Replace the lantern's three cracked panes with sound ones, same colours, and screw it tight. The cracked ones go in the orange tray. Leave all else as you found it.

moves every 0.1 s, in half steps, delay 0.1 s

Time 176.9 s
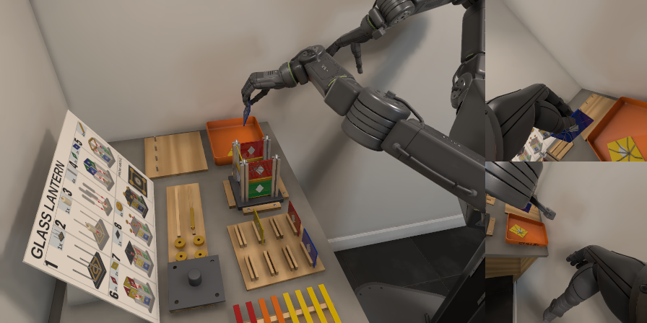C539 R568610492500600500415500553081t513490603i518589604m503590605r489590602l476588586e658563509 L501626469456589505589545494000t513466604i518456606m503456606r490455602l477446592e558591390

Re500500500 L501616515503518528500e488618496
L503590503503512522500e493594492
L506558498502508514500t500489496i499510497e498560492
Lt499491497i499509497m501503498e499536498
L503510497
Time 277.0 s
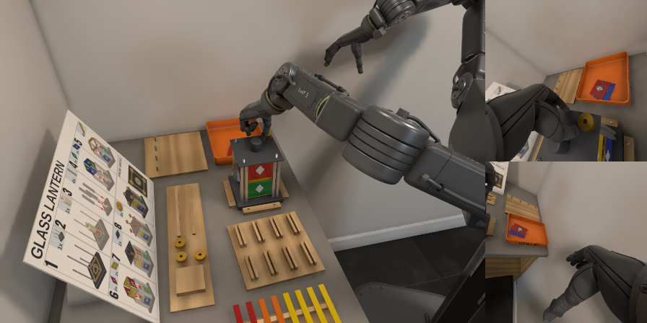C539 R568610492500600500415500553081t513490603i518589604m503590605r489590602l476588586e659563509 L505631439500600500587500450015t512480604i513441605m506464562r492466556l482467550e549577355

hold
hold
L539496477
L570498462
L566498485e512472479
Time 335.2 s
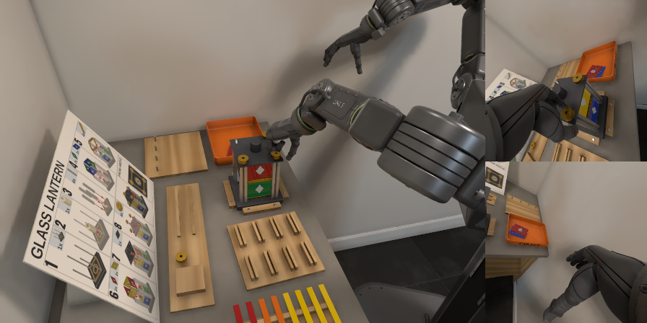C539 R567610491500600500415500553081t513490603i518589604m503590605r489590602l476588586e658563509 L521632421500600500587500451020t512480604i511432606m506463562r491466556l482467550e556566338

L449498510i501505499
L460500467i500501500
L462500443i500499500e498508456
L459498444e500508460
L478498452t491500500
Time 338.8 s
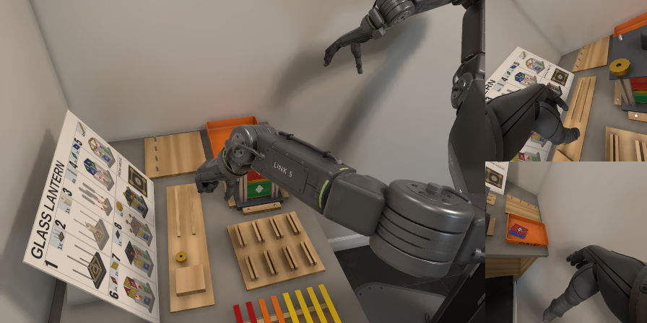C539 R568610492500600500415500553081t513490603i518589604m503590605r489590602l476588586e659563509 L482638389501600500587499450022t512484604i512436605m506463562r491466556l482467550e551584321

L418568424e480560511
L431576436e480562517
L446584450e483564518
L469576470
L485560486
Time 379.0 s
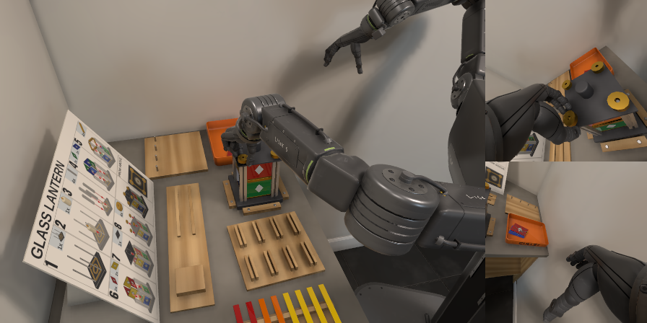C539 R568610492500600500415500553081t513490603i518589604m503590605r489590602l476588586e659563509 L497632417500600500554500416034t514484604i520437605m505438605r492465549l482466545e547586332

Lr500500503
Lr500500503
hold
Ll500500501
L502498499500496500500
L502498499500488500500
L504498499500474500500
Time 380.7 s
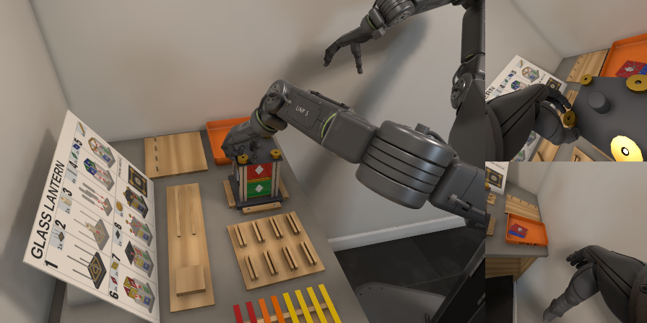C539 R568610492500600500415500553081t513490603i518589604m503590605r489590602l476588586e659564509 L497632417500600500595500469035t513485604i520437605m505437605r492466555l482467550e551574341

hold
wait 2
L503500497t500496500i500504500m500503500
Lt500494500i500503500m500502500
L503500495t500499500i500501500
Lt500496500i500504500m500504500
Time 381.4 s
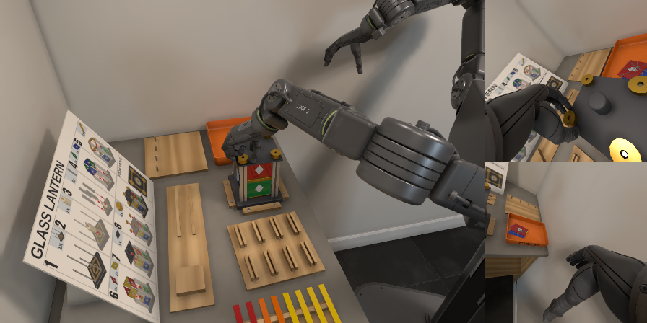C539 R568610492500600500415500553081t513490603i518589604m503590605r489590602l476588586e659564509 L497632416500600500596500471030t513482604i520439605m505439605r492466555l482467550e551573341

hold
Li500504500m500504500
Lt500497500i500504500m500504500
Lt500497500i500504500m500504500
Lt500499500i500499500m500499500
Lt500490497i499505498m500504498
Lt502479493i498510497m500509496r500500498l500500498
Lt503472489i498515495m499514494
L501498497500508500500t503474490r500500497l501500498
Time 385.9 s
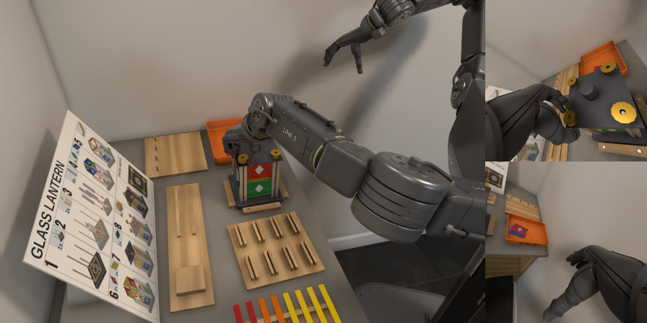C539 R568610492500600500415500553081t513490603i518589604m503590605r489590602l476588586e659564509 L497632416500600500570500429036t513485604i520437605m505436605r492466554l482467548e549581333

L502482499l500500501
L502462499500496500500r500500501l500500501
L504428499500484500500l500500501
L510404499500468500500e523444518
L528402503500456500500e532430521
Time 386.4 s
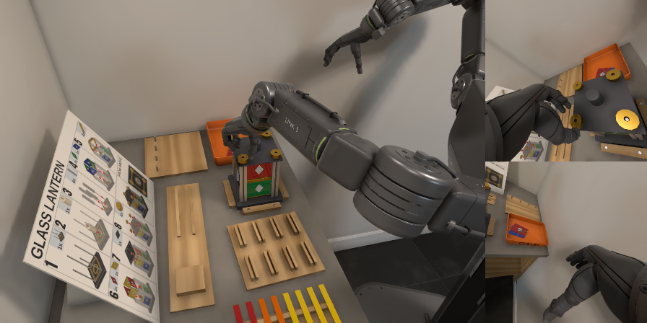C539 R568610492500600500415500553081t513490603i518589604m503590605r489590602l476588586e659564509 L497625416500600500574500432036t513485604i520437605m505436605r492466556l482467549e549579334

L551422509500450500500l501500501e537426524
L577458517500448500500e538432526
L593488520500448500500e538438532
L586526518500448500500
L566556514500448500500
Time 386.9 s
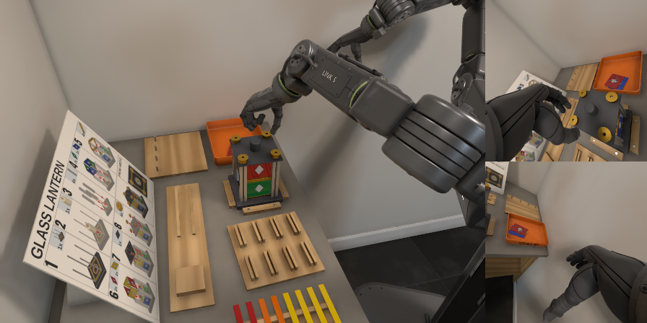C539 R568610492500600500415500553081t513490603i518589604m503590605r489590602l476588586e659563509 L511613420500600500593500464036t513485604i520437605m505436605r492466556l482467550e557564338

L538582507500454500500
L518592503500464500500
L506578498500478500500e488514535
L503556497
L503528497500496500500
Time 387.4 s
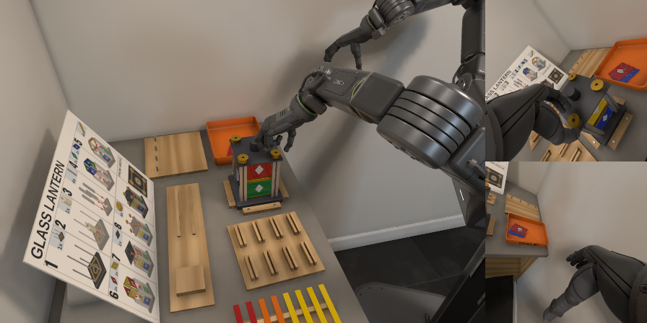C539 R568610492500600500415500553081t513490603i518589604m503590605r489590602l476588586e658563509 L517630421500600500600500491036t513485604i520437605m505436605r492466556l482467550e558563347

hold
hold
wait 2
L504498499t500496500i500504500m500504500
L508498498t500495500i500505500
Li500505500m500504500
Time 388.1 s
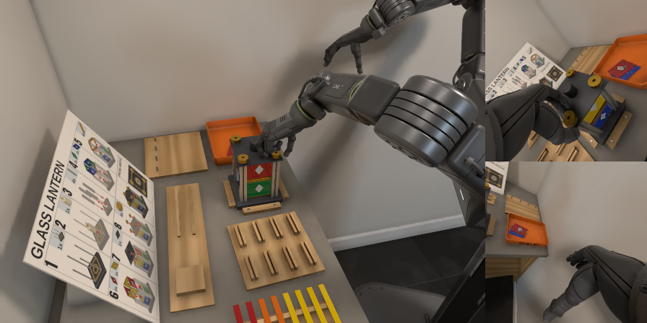C539 R568610492500600500415500553081t513490603i518589604m503590605r489590602l476588586e658563509 L517632421500600500600500492034t513484604i520437605m505437605r492466556l482467550e557563349

Lt500496500i500505500m500504500
Li500501500m500504501
Lt500497500m500499500
Lt500497500
Lt500496500
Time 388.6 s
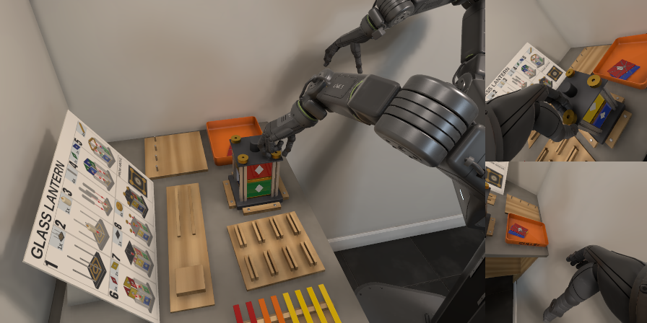C539 R568610492500600500415500553081t513490603i518589604m503590605r489590602l476588586e658563509 L518632421500600500600500492024t513478604i520441606m505440605r492466556l482467550e557563349

hold
Lt500497500
Lt500497500
Lt500496499i499504499m500502500
Lt501489496i499508498m500506498r500500497l500500498
L501500497500502500500t501488496
L501500497500508500500t501487496i499509498m500506498
L501498497500516500500t501485495i499510498m500506498r500500498l500500498
L501498497500520500500t501482493i499511497m500508498r500500498
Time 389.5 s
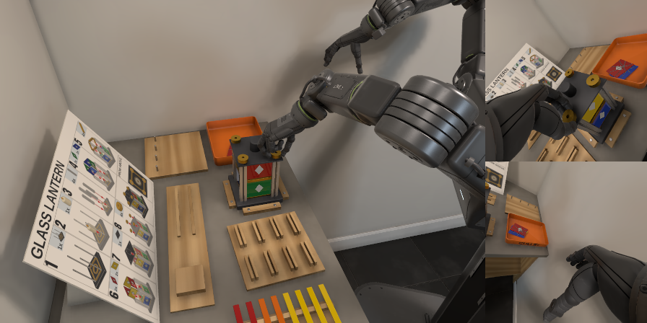C539 R568610492500600500415500553081t513490603i518589604m503590605r489590602l476588586e658563509 L518632421500600500599500489019t513474604i520442605m505441604r492466553l482467548e557563348

L501498497502524499500m500507498r500500498l501500498
L501498497500524500500t501481493i498511497m500508498r500500498l501499498
L501498497500524500500t500481493i498511497r500500498
L501498497500524500500t500478491i498512496m500509497r500500498l500500498
L501498497502524499500t500475489i498514496m500510496r500500498l500500498
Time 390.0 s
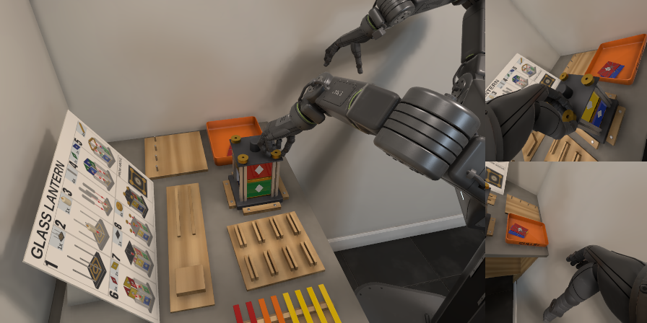C539 R568610492500600500415500553081t513490603i518589604m503590605r489590602l476588586e658563509 L518632421500600500596500473018t515473604i520443605m505442605r492466550l483466545e556565344

L501498497502524499500t500474488i498515495m500511495
L501498497501524502500m501511496r500499498
L501498497501524502500t498474488l500499499e498506486
L502498499500524500500
L502498499500524500500
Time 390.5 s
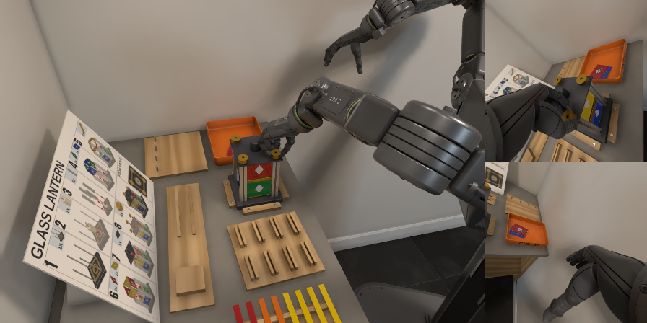C539 R568610492500600500415500553081t513490603i518589604m503590605r489590602l476588586e658563509 L518632421500600500590500456016t517472604i521444605m505443604r492466548l482466543e555567340

L502498499500524500500t496475488r499499500
L502498499500524500500
L501498497500524500500
L501498497502524499500
L502498499502524499500
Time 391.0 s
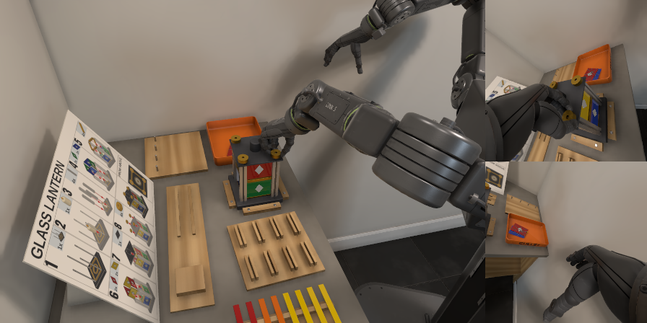C539 R568610492500600500415500553081t513490603i518589604m503590605r489590602l476588586e658563509 L518632421500600500581500441016t517472604i521444605m505442604r491465547l482465543e554569336

L502498499500526500500t494475488i498513496r500499499
L502498499500526500500
L502498499500526500500
L502498499500524500500
L500498500500524500500e495514491
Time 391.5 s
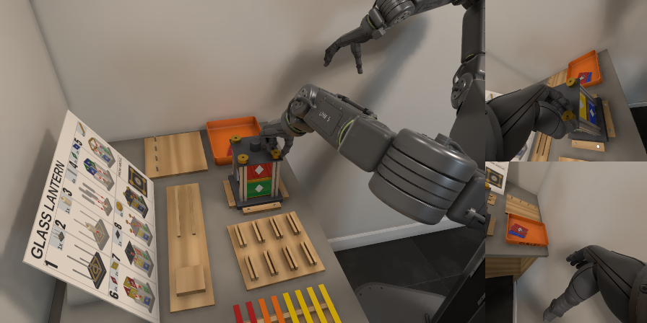C539 R568610492500600500415500553081t513490603i518589604m503590605r489590602l476588586e658563509 L518632421500600500569500428016t516472604i521446605m505442605r491464547l482465543e553572333

L499500496500524500500t494475488i498509497m500512495
L496500495502524499500
L496500495502522499500i498506498
L496498495500516500500
hold
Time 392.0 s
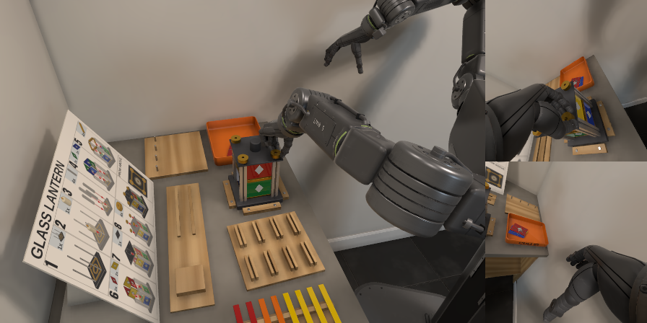C539 R568610492500600499415500553081t513490603i518589604m503590605r489590602l476588586e658563509 L519632422500600501556500417014t516472603i520448604m505442604r491464547l482465543e552576331

hold
Lt492476488
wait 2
L501500497
hold
Lt491476488m500512495
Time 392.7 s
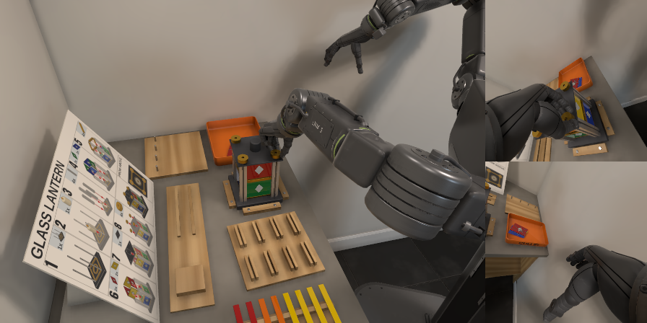C539 R568610492500600500415500553081t513490603i518589604m503590605r489590602l476588586e658563509 L519632422500600500554500416014t516471603i519448604m505442604r491464547l482465543e551576330

hold
Lt495479490i500506498
Lt497491497i500501500m500506499
Lt503501500i500496501m499500500
L494498496t502502500i500495501m499499500
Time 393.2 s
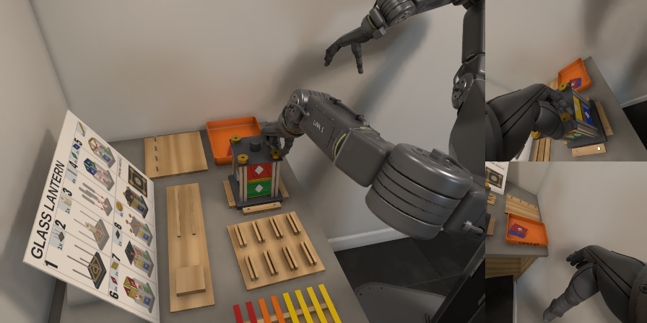C539 R568610492500600500415500553081t513490603i518589604m503590605r489590602l476588586e658563509 L519632422500600500554500416012t514471603i519451603m506441605r491464547l482465543e551576330

Lt501502500i500495501m499498500
Lt500501500i500496501m500498500
Lt499502500i500495500m500496500
Lt497509500i500491500m500494500r500501503l500500502
Lt496511500m500497500l500501503
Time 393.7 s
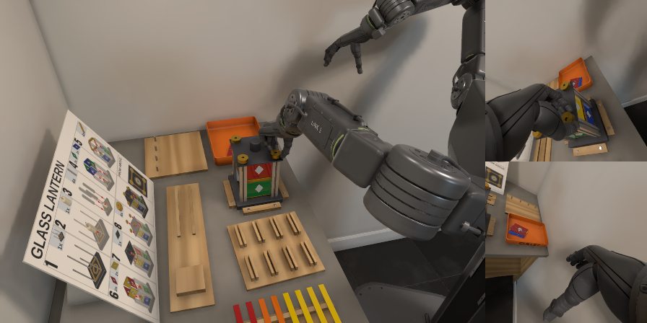C539 R568610492500600500415500553081t513490603i518589604m503590605r489590602l476588586e658564509 L518632422500600500554500416022t516476604i519444605m505438605r491464547l482465543e551576330

Lt497509501i500495501r500502506l501502505
Lt498503501m500502501r500500504l500501503
Lm500502500r500500503l500500503
Lt500499500r500500502l500500501
Ll500500501
Lr500500502l500500501
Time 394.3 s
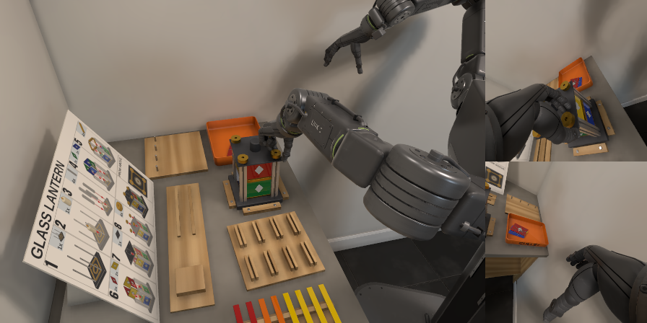C539 R568610492500600500415500553081t513490603i518589604m503590605r489590602l476588586e659564509 L518632422500600500554500416035t513484605i519437605m505437605r492466554l482467548e551576330

L499488498
L499472496r500500501
L496446501502486499500
L497424509502466499500
L493418532500446500500e527434556
L490426554500436500500e529432589
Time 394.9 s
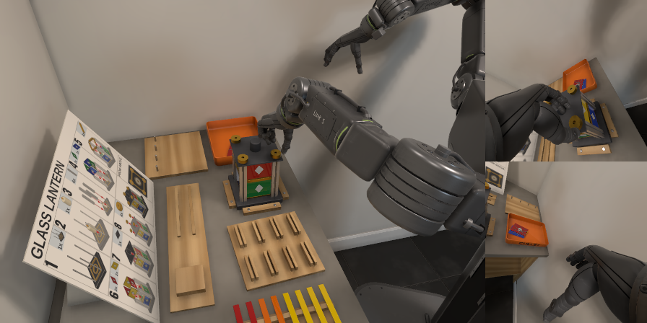C539 R568610491500600500415500553081t513490603i518589604m503590605r489590602l476588586e659564509 L518625422501600501560500420035t513484604i519437605m505437605r492466555l481466549e553573331

L484450575499430503500e528444617
L481476584501430502500e525464633
L482510575501430502500
L487540557501432502500
L493566532501438502500e499528587
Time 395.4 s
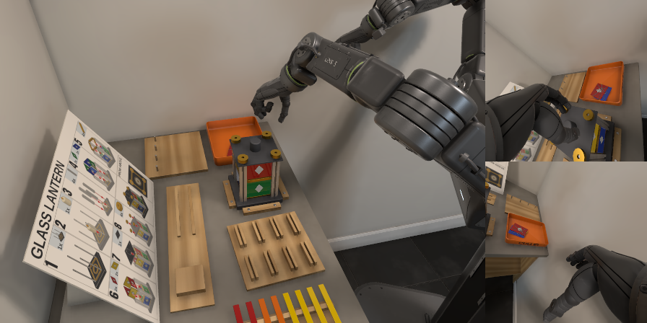C539 R568610492500600500415500553081t513490603i518589604m503590605r489590602l476588586e658563509 L514616437501600500591499458035t513484604i519437605m505437605r492466555l481466549e558562354

L498582513501450502500e489538563
L501574502501466502500
L501556497
L503532497
hold
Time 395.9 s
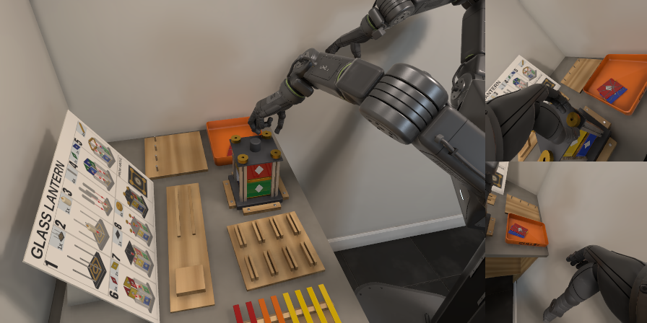C539 R568610492500600500415500553081t513490603i518589604m503590605r489590602l476588586e658563509 L513630441500600500600500491035t513484604i519437605m505437605r492466555l482466549e557568367

hold
hold
hold
Lt500496500i501504500m500503500l501501501
L502500499i500502500m500502500
Lt501486498i500507499m500506499r500500498l501500499
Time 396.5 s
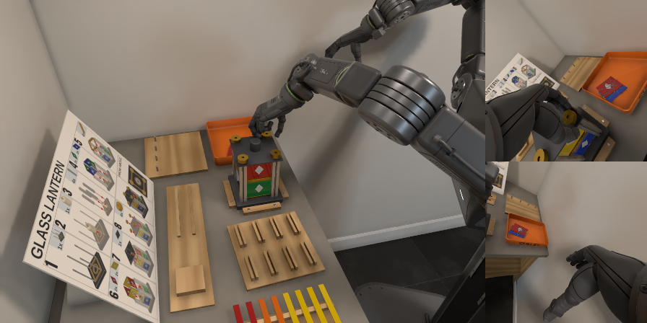C539 R568610492500600500415500553081t513490603i518589604m503590605r489590602l476588586e658564509 L513632441500600500600500492032t513483604i520439605m505439605r492466555l482467550e557568367

Lt500497500i500504500m500503500r500501500l501500500
L503498497t500497500i500505500m500502500l500500501
L503498497i500501500r500500501l500500501
Lt501488497i499506498m500506498r500500499l500500499
Lt502478492i498511496m500511496r500500497l500500498
Lt503475489i498514496m500513495
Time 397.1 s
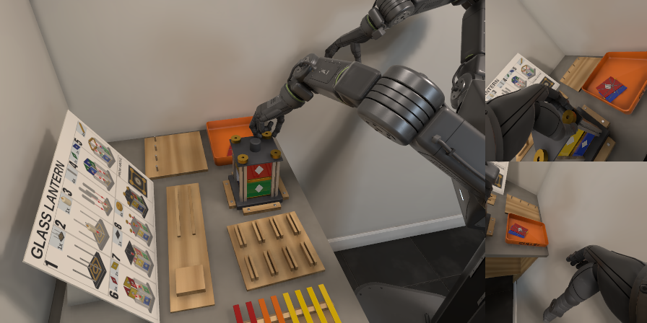C539 R568610492500600500415500553081t513490603i518589604m503590605r489590602l476588586e659564509 L513632441500600500600500492021t513475604i520443605m505441605r492466555l482467550e557568368

Ll501500498
L503498497500508500500t502476490i498515496m500514495r500500498l501499498
L501498497500516500500i498515495r500500498
L501498497500522500500r500500498l500500498e486512482
L503498497500522500500r500500498l500500498e482518476
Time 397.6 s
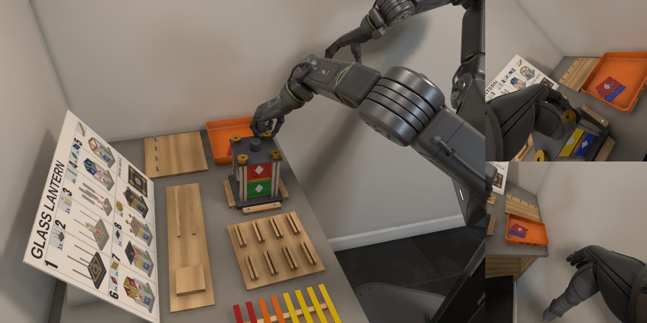C539 R568610492500600500415500553081t513490603i518589604m503590605r489590602l476588586e659564509 L513632441500600500599500488018t513473604i520444605m505442605r492467551l483466547e557569367

L503498497500524500500
L503498497500524500500t501478491i499513496m499512496r500499498l500500498
L503498497500524500500t501476489i499514495m499513495l500499498
L503498497500524500500
L501498497500524500500t500476489r500499499
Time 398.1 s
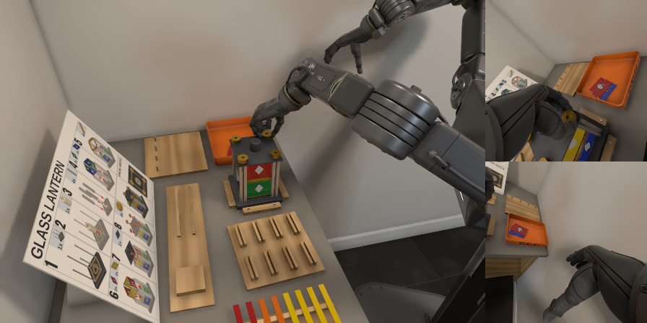C539 R568610492500600500415500553081t513490603i518589604m503590605r489590602l476588586e659564509 L513632441500600500596500471017t515473604i520444605m505443605r492466549l482466544e554571362

L501498497500524500500t498484494i498509498m501510497l500499499
L501498497502524499500t498482493i498510497m501511496
L501498497502524499500t498479492i498511497m501512496r499499499
L501498497500524500500t498476490i498513496m500513495
L501498497500524500500
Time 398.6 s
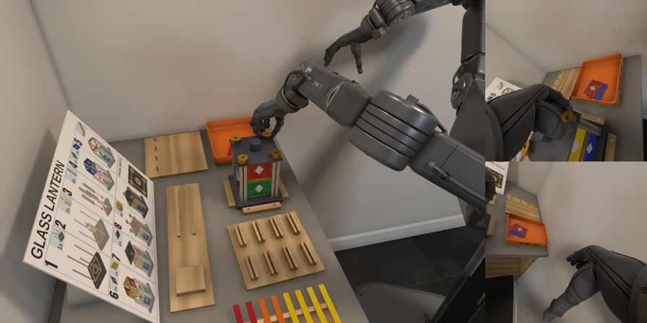C539 R568610492500600500415500553081t513490603i518589604m503590605r489590602l476588586e659564509 L513632441500600500589500454017t515473604i520445605m505443605r492465548l482465543e552573358

L501498497500524500500
L501498497500524500500t497476489
L501498497500524500500
L501498497500524500500
L501498497500524500500
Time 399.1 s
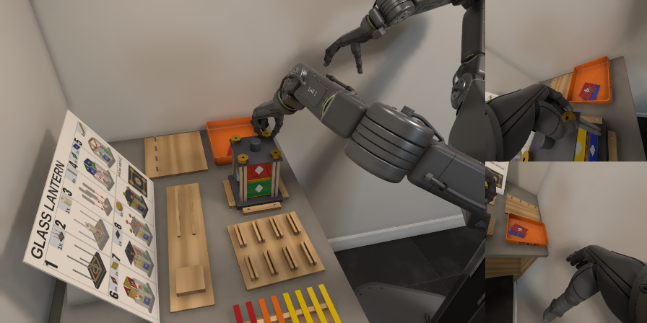C539 R568610492500600500415500553081t513490603i518589604m503590605r489590602l476588586e659564509 L513632441500600500580500440016t515473604i520446605m504443605r491464547l482465542e550576354

L501498497502524499500
L501498497502524499500
L501498497500524500500t495476489i499511496
L501498497500524500500
L499498498500524500500e494512496
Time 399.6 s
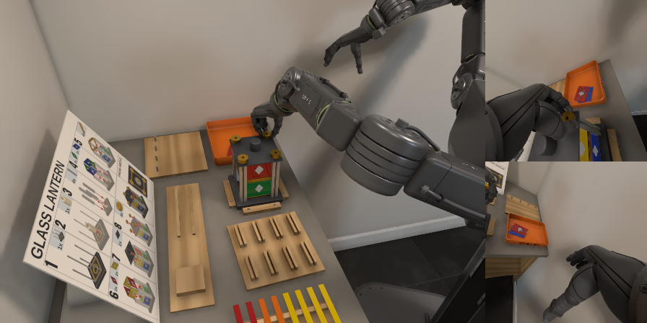C539 R568610492500600500415500553081t513490603i518589604m503590605r489590602l476588586e659564509 L513632441500600500568500427016t516473604i520446605m504443605r491464547l482465542e548579351

L499498498500524500500
L499498498500524500500
hold
Lt493476489i498509497
hold
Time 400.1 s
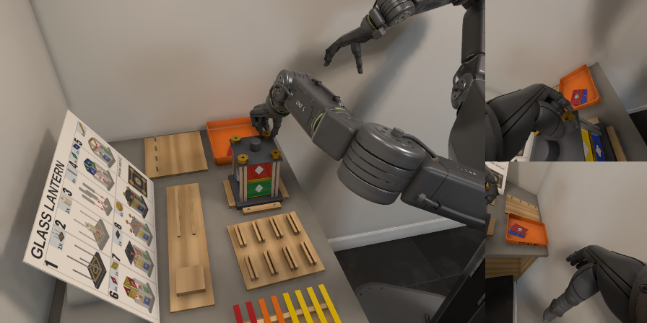C539 R568610492500600500415500553081t513490603i518589604m503590605r489590602l476588586e658564509 L513632441500600500555500417015t516473604i521447604m504443605r491464547l482465542e547582350

hold
hold
Lt494476489i499505498m501513494
hold
L501500497
hold
